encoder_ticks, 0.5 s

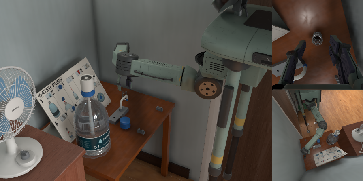R joints -17 94 108 76 82 73 -35, 796 -198 85, 0 0 -100, -38 -92 0, 54. Torso joints 598. Base. Camera -137 1087 1124, 46 -69 -56, -84 -55 -1
1853,3117,3280,2917,2977,2881,1650,54,598,0,0,2048

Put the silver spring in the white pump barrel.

1852,3106,3288,2917,2986,2869,1650,54,598,0,0,2048
